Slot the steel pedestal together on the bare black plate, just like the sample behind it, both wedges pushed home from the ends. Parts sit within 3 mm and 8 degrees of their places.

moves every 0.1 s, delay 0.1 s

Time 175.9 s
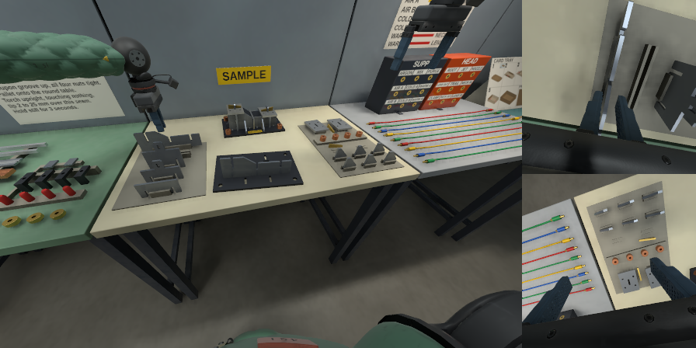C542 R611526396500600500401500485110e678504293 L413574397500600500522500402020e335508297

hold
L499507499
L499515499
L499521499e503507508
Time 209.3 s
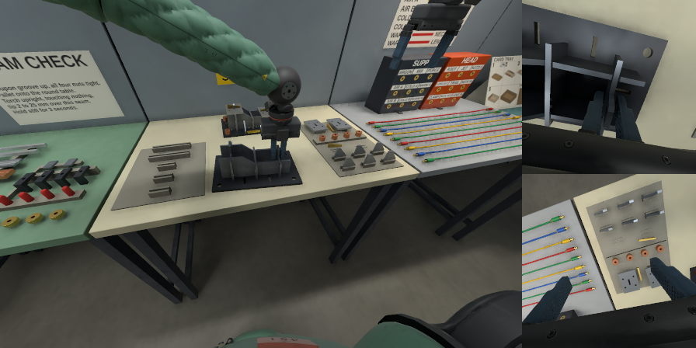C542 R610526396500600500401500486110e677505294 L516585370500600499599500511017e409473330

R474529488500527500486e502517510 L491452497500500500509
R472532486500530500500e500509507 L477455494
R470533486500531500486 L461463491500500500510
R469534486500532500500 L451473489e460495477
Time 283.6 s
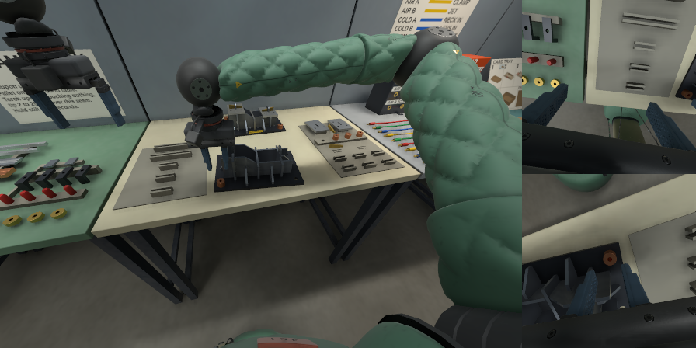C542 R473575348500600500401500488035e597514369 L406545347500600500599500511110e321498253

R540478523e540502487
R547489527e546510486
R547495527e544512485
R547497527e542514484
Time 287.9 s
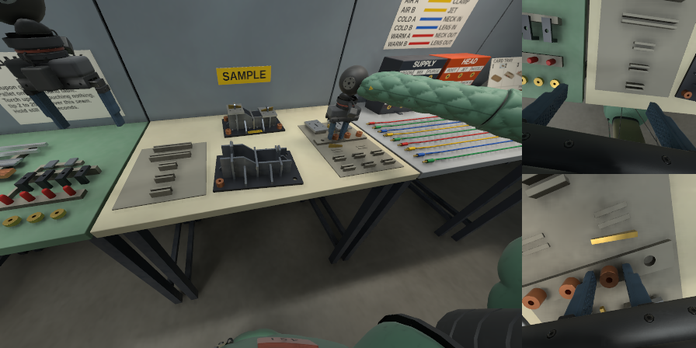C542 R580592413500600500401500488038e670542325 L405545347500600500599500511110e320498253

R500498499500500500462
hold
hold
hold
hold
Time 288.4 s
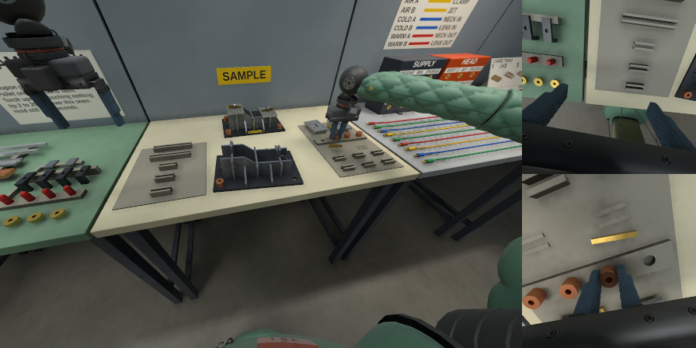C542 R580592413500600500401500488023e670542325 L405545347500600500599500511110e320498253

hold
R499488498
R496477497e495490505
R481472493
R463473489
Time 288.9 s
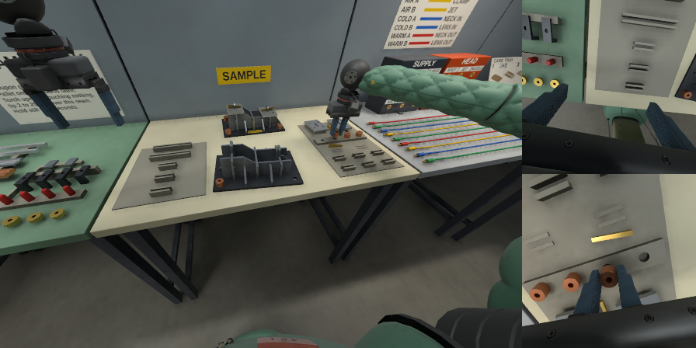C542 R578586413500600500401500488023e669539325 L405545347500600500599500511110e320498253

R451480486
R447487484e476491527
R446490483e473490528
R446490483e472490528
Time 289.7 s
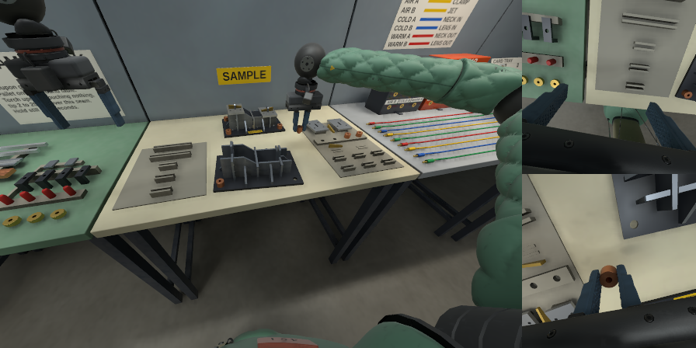C542 R535576401501600500401501488023e650530344 L405545347500600500599500511110e321498253

R446491483e460491528
R447491484e460491526
R448491484e457491525
R447490483e455491524
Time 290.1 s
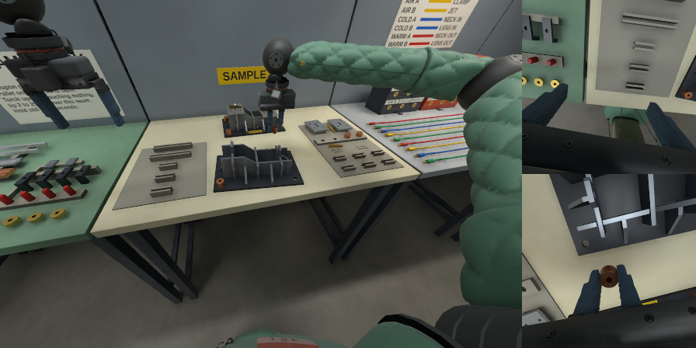C542 R512573394501600500401501488023e634525355 L405545346500600500599500511110e321498253

R447490483e453492523
R447490483e453492521
R447491484e452492519
R448494484e450496518
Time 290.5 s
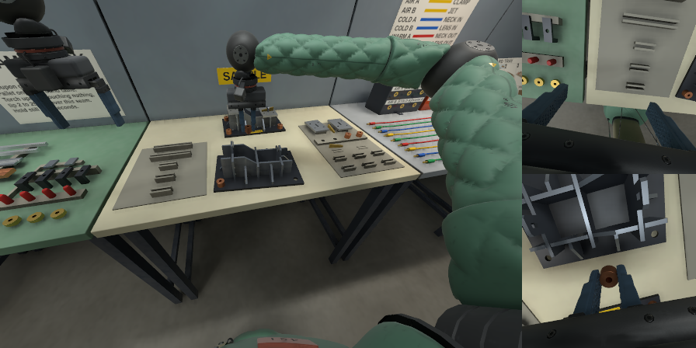C542 R489569387501600500401501488023e615520364 L406545346500600500599500511110e321498253

R449504484e450501517
R455516486e455507515
R473532491e472517512
R491544496e489525509
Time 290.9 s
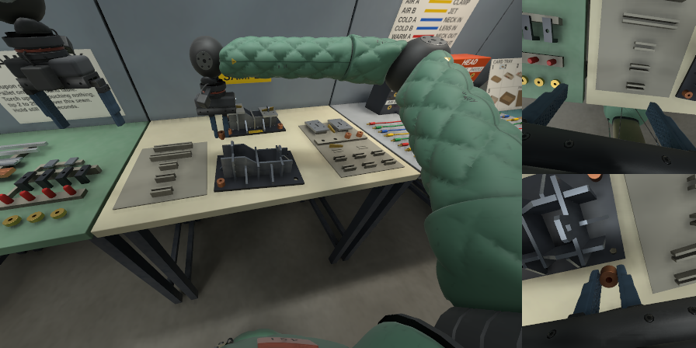C542 R468573381501600500401501488023e596519371 L406545346500600500599500511110e322498253

R501541499e497524506
R503529499
R502513499
hold
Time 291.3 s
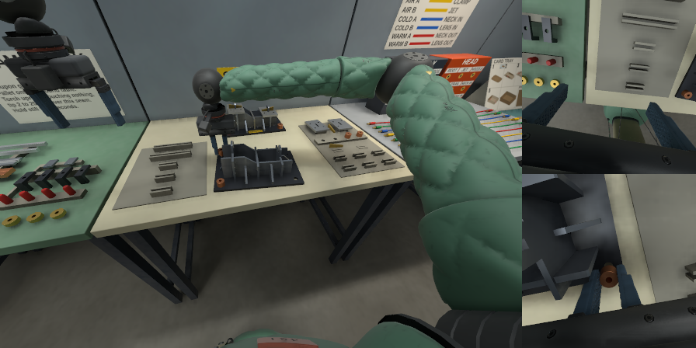C542 R468588381501600500401500488023e593526373 L406545346500600500599500511110e321498253

R500498499
hold
hold
hold
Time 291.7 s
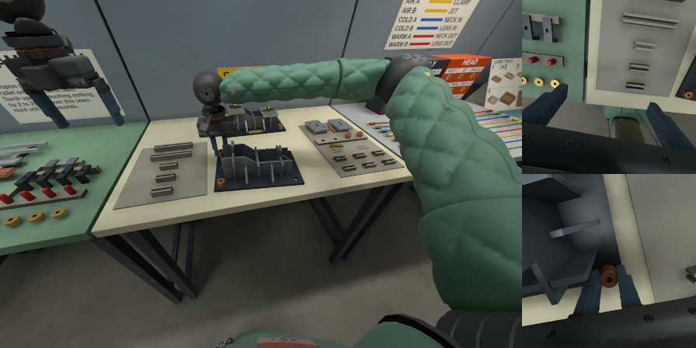C542 R467589381501600500401500488023e593527373 L406545346500600500599500511110e321498253

R502498500
R503498500
hold
hold
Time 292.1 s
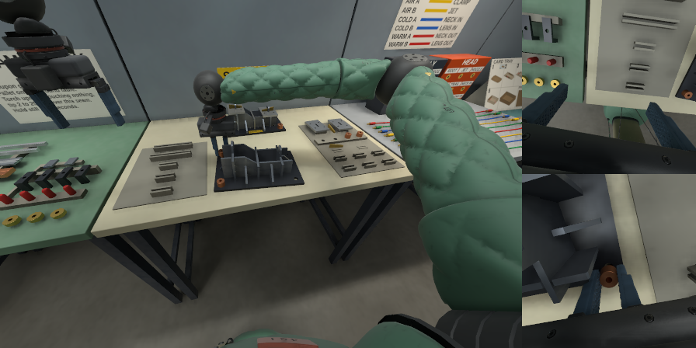C542 R468589381500600500401500488023e593527373 L406545346500600500599500511110e321498253

hold
R501504499
R501509499
R501510499
R501507499
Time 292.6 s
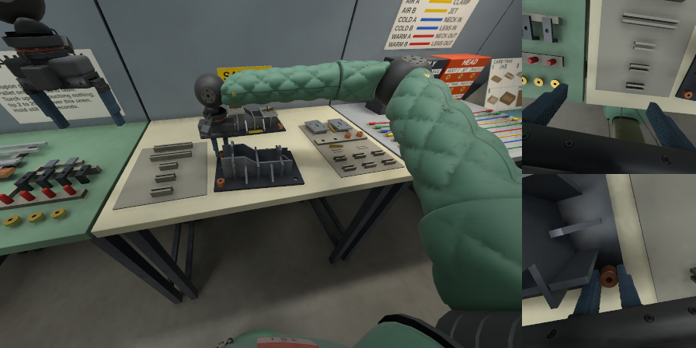C542 R468592381500600500401500488023e594528374 L406545346500600500599500511110e321498253

R501503498
R501500499
R501500499
hold
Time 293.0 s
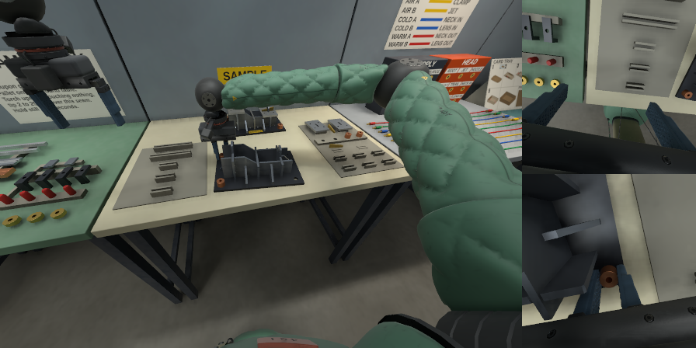C542 R468594381500600500401500488023e593530374 L406545346500600500599500511110e321498253

R501500499500500500512
hold
hold
hold
hold
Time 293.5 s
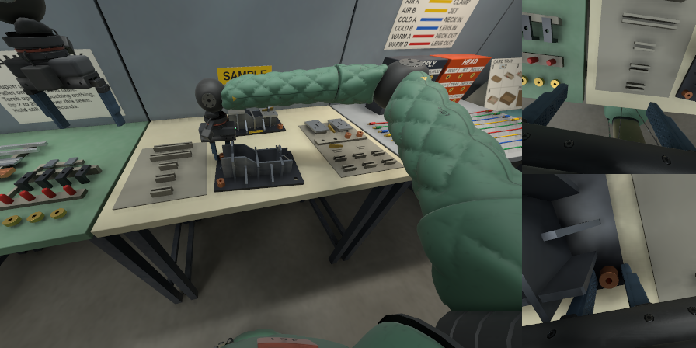C542 R468594381500600500401500488035e593530374 L406545346500600500599500511110e321498253

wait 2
R501489499
R501477500
R501462499
R503453500e500479496
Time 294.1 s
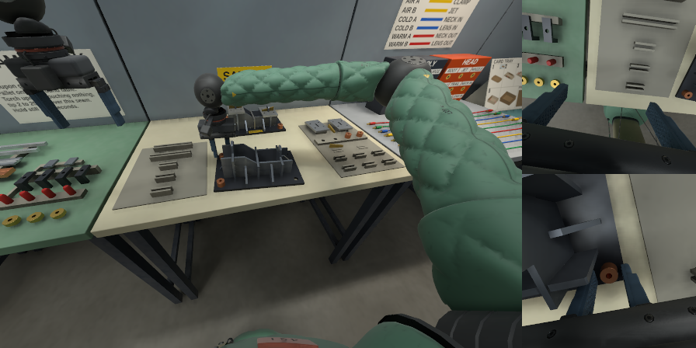C542 R468590381501600500401501488035e594528373 L406545346500600500599500511110e321498253

R515454503
R530462507
R543477511
R550490514e540503487
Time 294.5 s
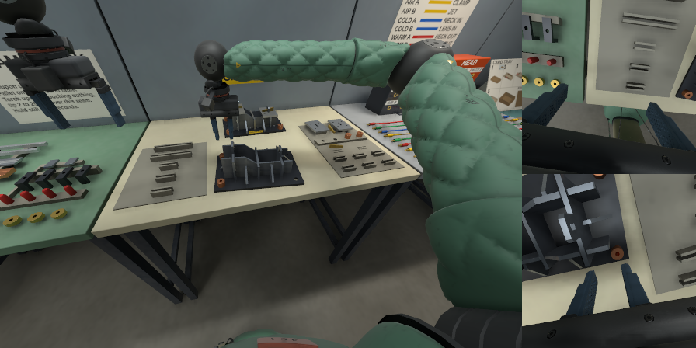C542 R474572383500600500401500488035e600520370 L406545346500600500599500511110e322498253

R553497514e543506485
R553498513e543509484
R553500514e542510483
R554500514
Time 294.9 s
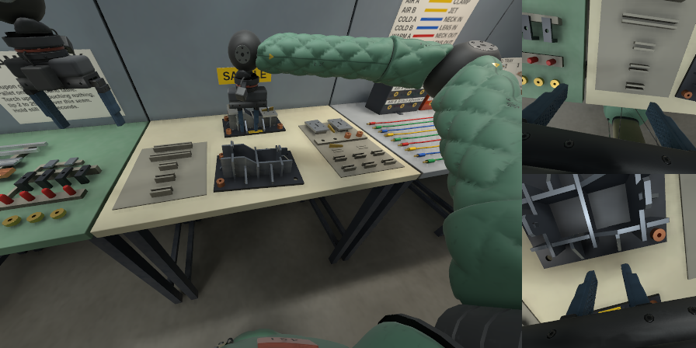C542 R495569388500600500401500488035e619521363 L406545346500600500599500511110e321498253

R553500514
R555500514
R553500514e535510479
R553500514e533509478
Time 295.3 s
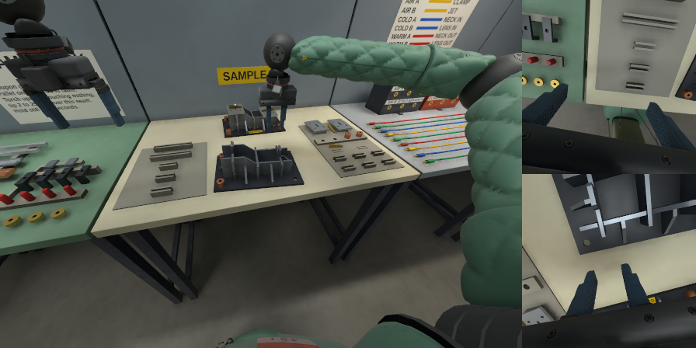C542 R518570395500600500401500488035e637526354 L406545346500600500599500511110e321498253

R554499514e532509477
R553500514e529510478
R554499514e528509477
R553500514e525509478
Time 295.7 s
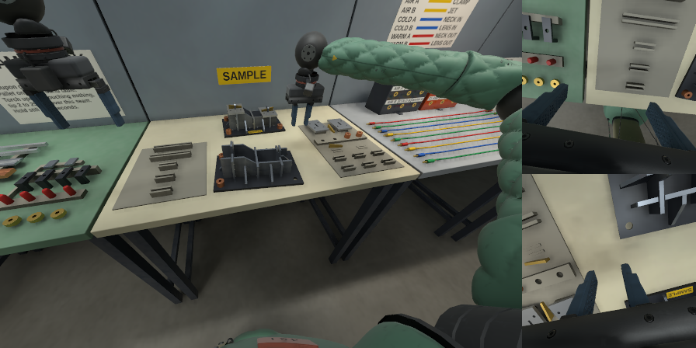C542 R540571401500600500401500488035e651529343 L405545347500600500599500511110e321498253

R554500514e524510478
R553500514501500500503e522511479
R553500514e519508480
R552500514
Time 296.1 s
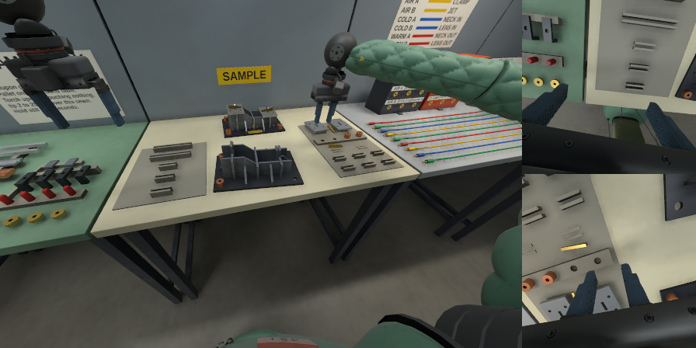C542 R563571408500600500401500488038e663533332 L405545347500600500599500511110e320498253

R553501514
R551505513
R543516511
R534527509e507511492
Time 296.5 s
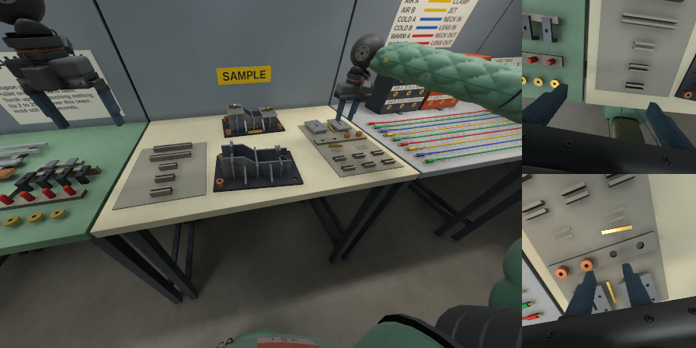C542 R584573414500600500401500488038e671536323 L405545347500600500599500511110e320498253

R517529504e503508497
R505523501e499504502
R499513499e497505505
Re497503505
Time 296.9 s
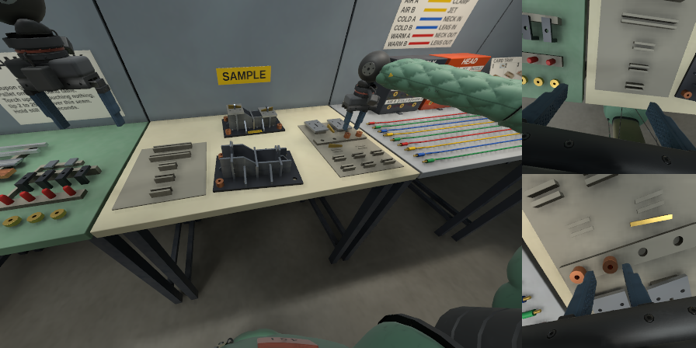C542 R594584417500600500401500488038e673540319 L405545347500600500599500511110e320498253

hold
hold
hold
hold
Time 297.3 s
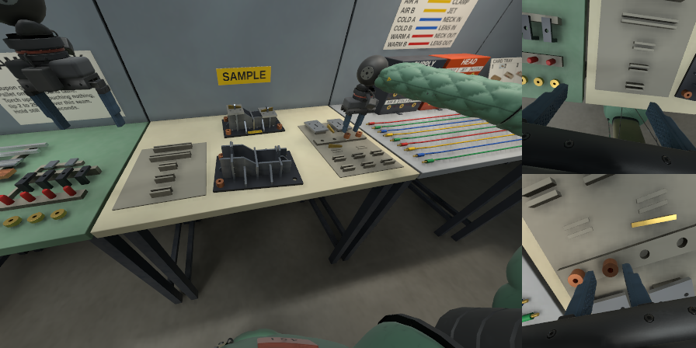C542 R594586416500600500401500488038e674541319 L405545347500600500599500511110e320498253

R499498499
R497497499
hold
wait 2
R500505499
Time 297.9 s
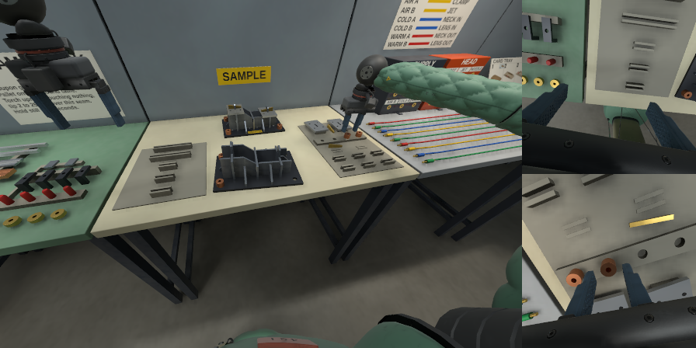C542 R593585416500600500401500488038e674541319 L405545347500600500599500511110e320498253

R500512499
R500515499
R500514499
R500508499
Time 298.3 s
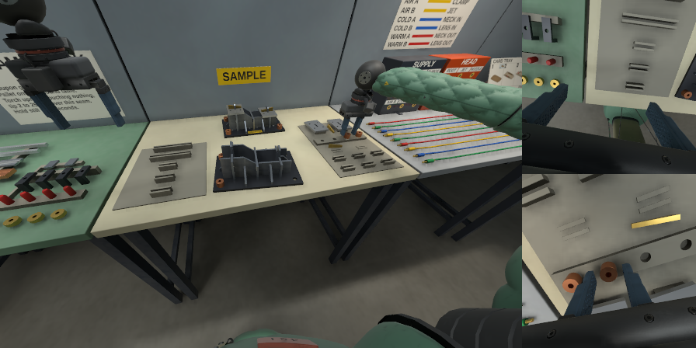C542 R593590417500600500401500488038e674542319 L405545347500600500599500511110e320498253

hold
hold
R499498499500500500462
hold
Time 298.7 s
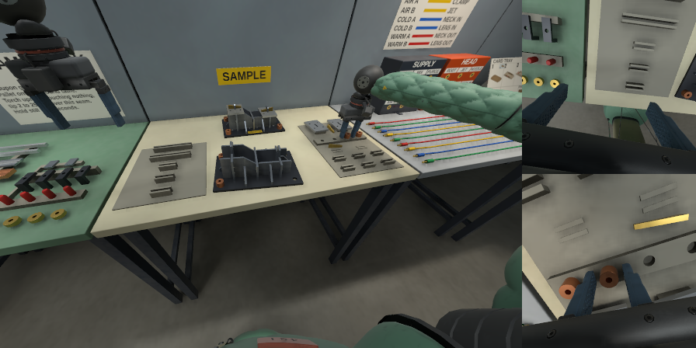C542 R593592416500600500401500488038e674543319 L405545347500600500599500511110e320498253

hold
R500498499
hold
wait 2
R499488498
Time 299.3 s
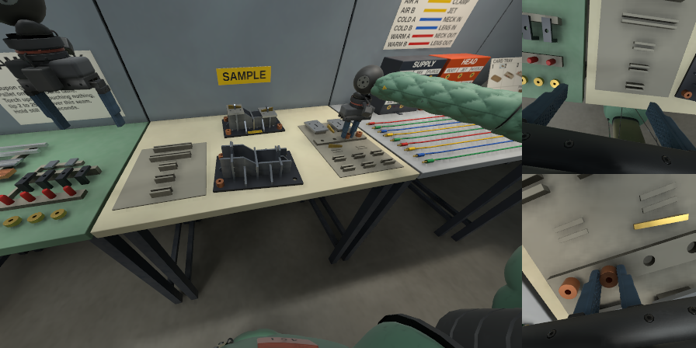C542 R593592417500600500401500488023e674543319 L405545347500600500599500511110e320498253

R497479496
R485476485
R473479473e496491504
R465485465
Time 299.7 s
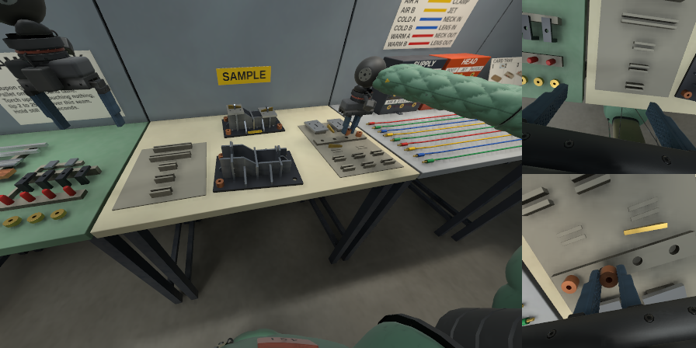C542 R589585413500600500401500488023e674541319 L405545347500600500599500511110e320498253

R461491462
R460496461
R460497461
R460496461e490494513
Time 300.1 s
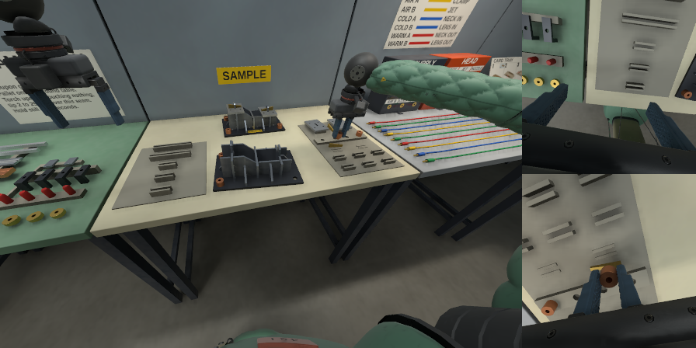C542 R573582397500600501401500488023e673538319 L405544347500600500599500511110e320498253

R461496461
R460496460
R460497460
R460497461e482492521
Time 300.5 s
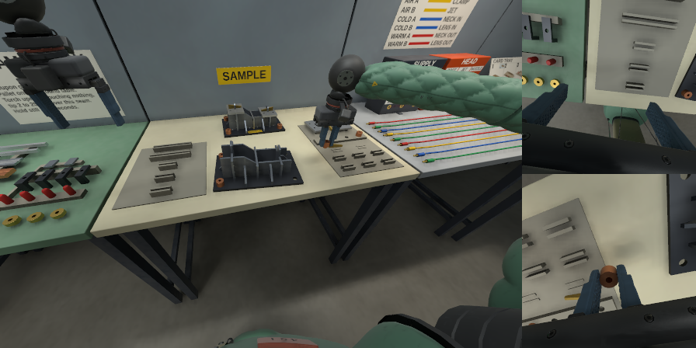C542 R557581381500600501401500488023e670536324 L405545347500600500599500511110e320498254

R461497462e480490522
R461496461e478492524
R462498462e476492525
R463506464
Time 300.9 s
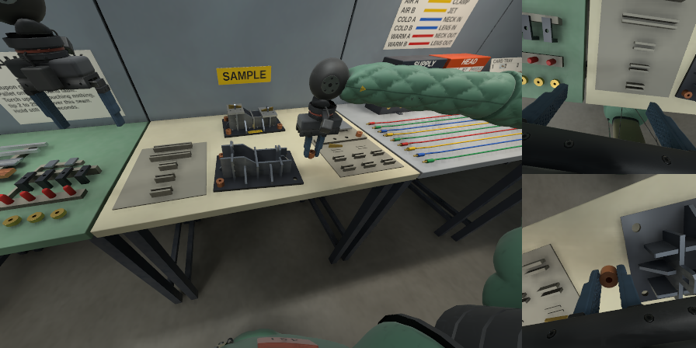C542 R540580365500600501401500488023e663533332 L405545347500600500599500511110e321498254

R469515469
R481521480
R495520493
R501513499
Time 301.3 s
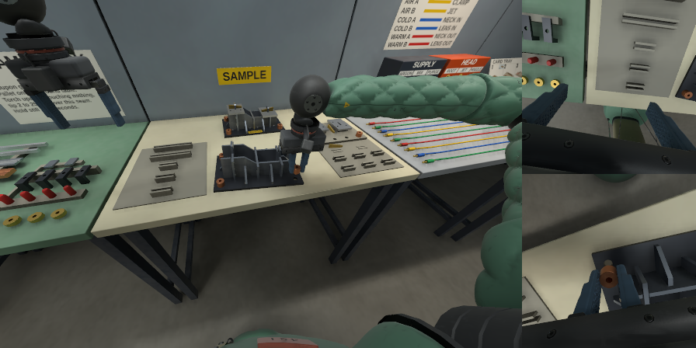C542 R529587354500600500401500488023e655532341 L405545347500600500599500511110e321498254

hold
hold
hold
R500499499
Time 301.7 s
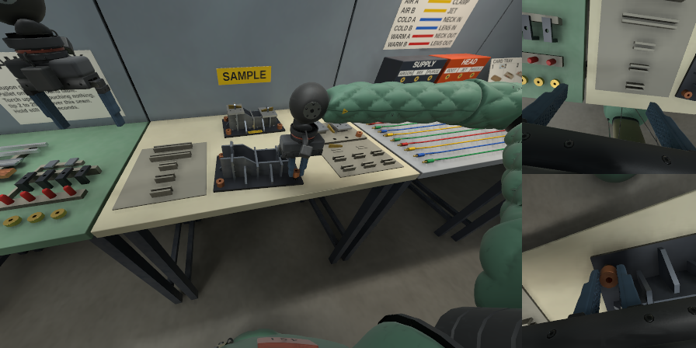C542 R529590354500600500401500488023e655534341 L405545347500600500599500511110e321498253

hold
R501499499
R502500499
hold
hold
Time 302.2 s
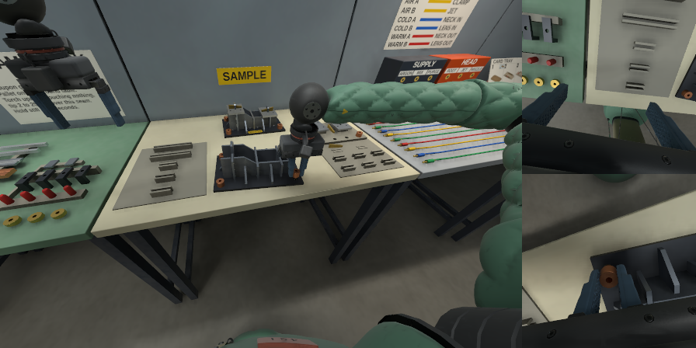C542 R530590354500600500401500488023e655534341 L405545347500600500599500511110e321498253

hold
R501503500
R501507500e498503502
R501508499e497502502
R501506499
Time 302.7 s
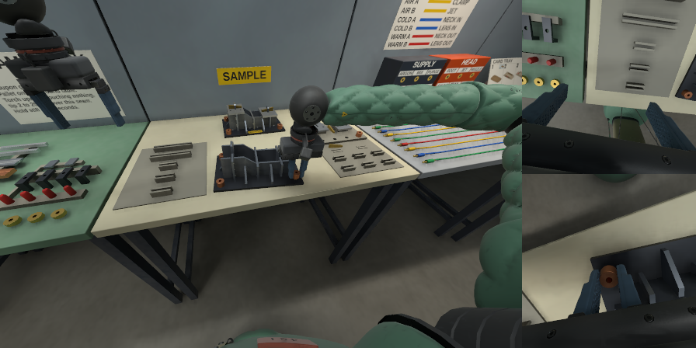C542 R530592355500600500401500488023e655535341 L405545347500600500599500511110e321498254

R501504499
hold
hold
R500500499500500500512
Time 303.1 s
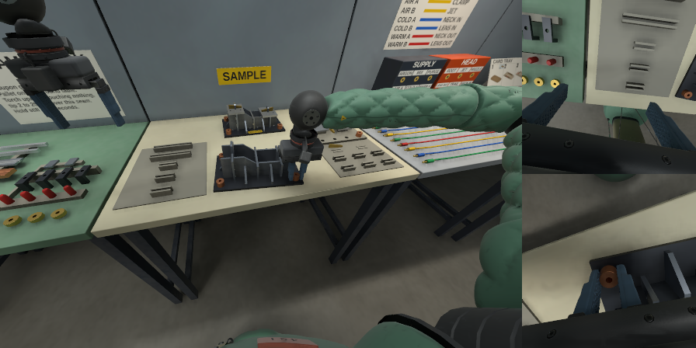C542 R530594355500600500401500488023e655535341 L405545347500600500599500511110e321498254

hold
hold
R501499499
hold
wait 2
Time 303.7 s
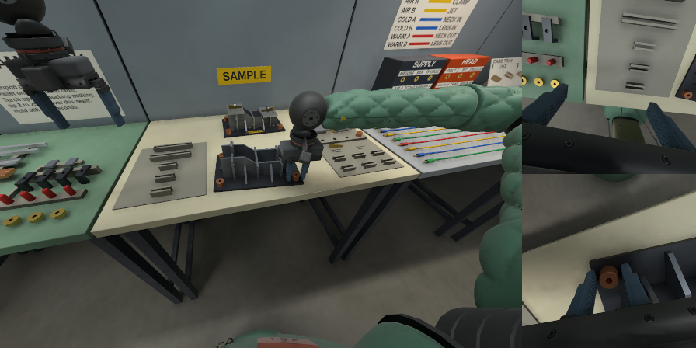C542 R530594354500600500401500488035e655536341 L405545347500600500599500511110e321498254

hold
R501489499
R502476500
R506463505
R514459511e508485489
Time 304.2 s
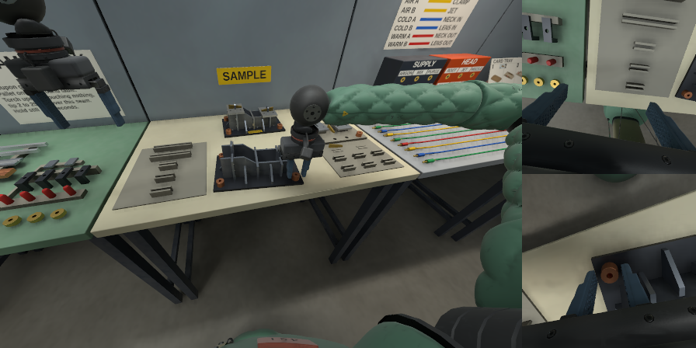C542 R530589355500600500401500488035e655534340 L405545347500600500599500511110e321498253

R527468521
R538482530
R544494535
R545498536
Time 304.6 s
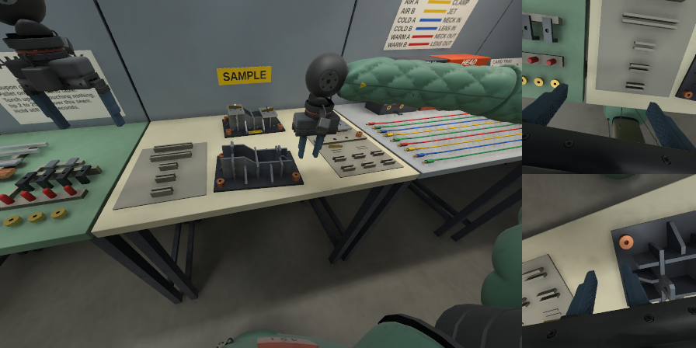C541 R540577363500600500401500488035e662531333 L405545347500600500599500511110e321498254

R544500536e517509480
R543500536e515507482
R543499535e512508485
R544499536e509507488
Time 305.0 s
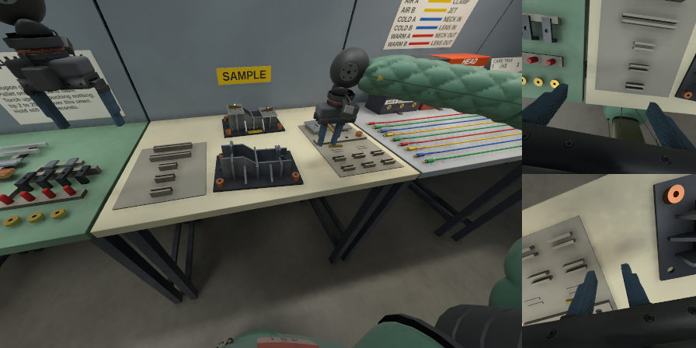C542 R559577379499600500401499488035e671535322 L405545347500600500599500511110e320498254

R543500536e507504490
R543500536
R544499536
R543499536501500499503
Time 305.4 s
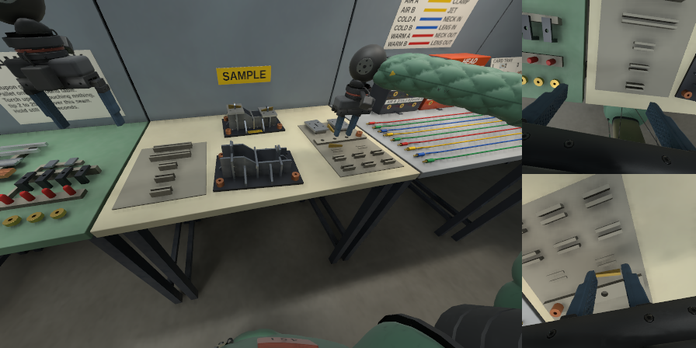C542 R577577395499600500401499488035e675537316 L405545347500600500599500511110e320498254

R543499536
R543501536
R541505535e497501505
R537510531e497500505
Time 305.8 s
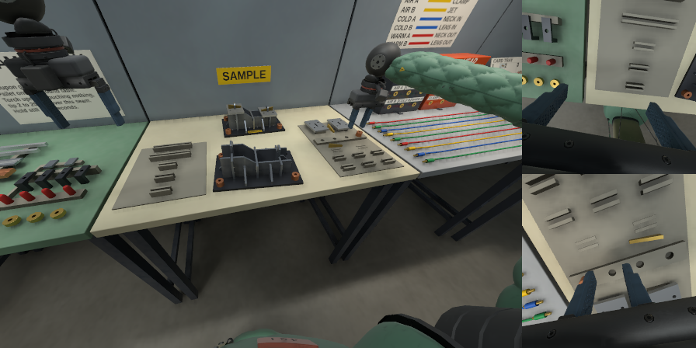C542 R596577410500600500401500488038e677540314 L405545347500600500599500511110e320498254

R523515519
R509519507
R501513501
hold
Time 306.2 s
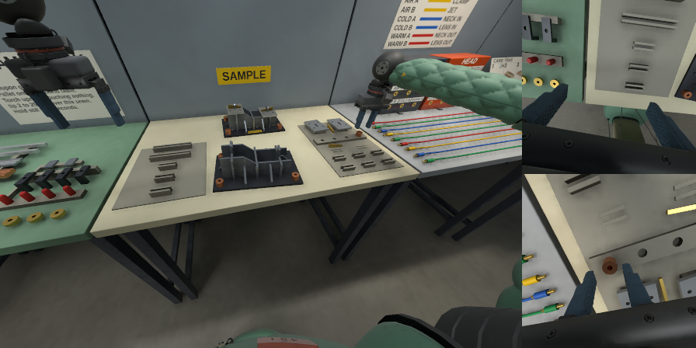C542 R607583419500600500401500488038e677541314 L405545347500600500599500511110e320498253

R498498499
hold
hold
hold
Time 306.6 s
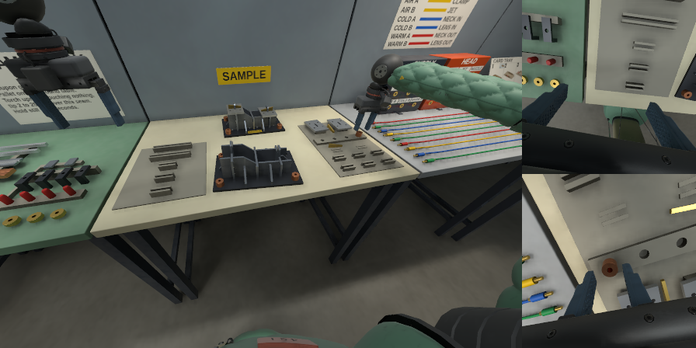C542 R607585420500600500401500488038e677541314 L405545347500600500599500511110e320498253

R499498499
R498497499
hold
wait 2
R500505499
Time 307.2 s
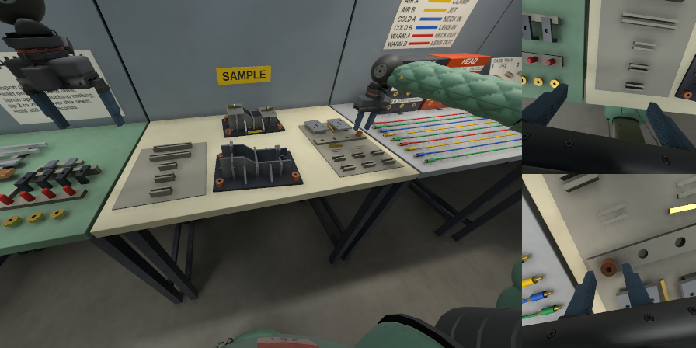C542 R607585420500600500401500488038e677541314 L405545347500600500599500511110e320498253

R500512499
R500515499
R499513499
R499508499
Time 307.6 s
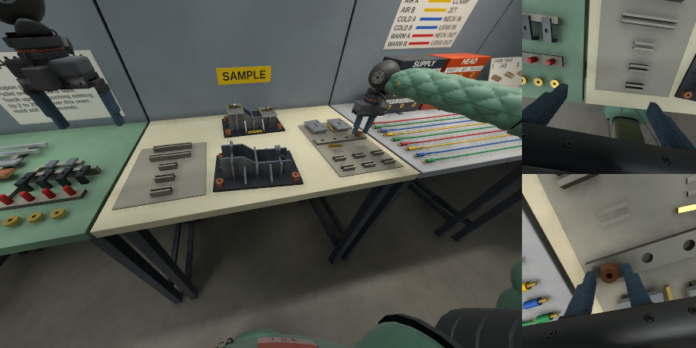C542 R607590420500600500401500488038e677543314 L405545347500600500599500511110e320498253

hold
hold
R499497499500501500462
hold
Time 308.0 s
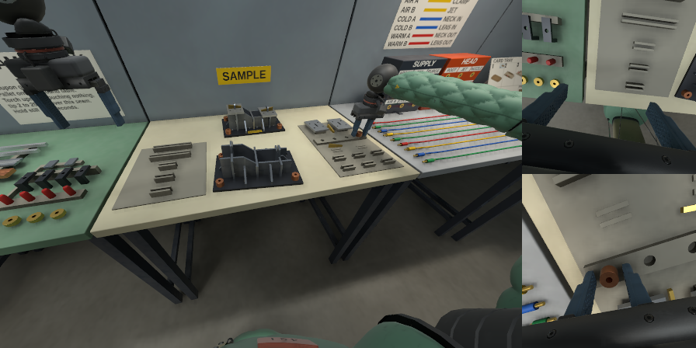C542 R607592420500600500401500488038e677543314 L405545347500600500599500511110e320498253

R500498499500500500500
hold
hold
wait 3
R498489498
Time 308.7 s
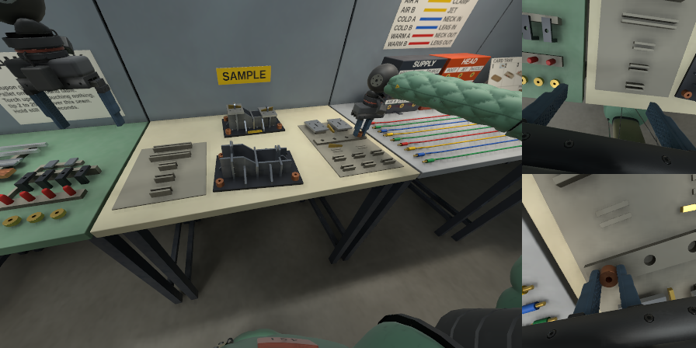C542 R607592420500600500401500488023e677543314 L405545347500600500599500511110e320498253

R495480497
R481478492
R465481486e491491513
R454486482
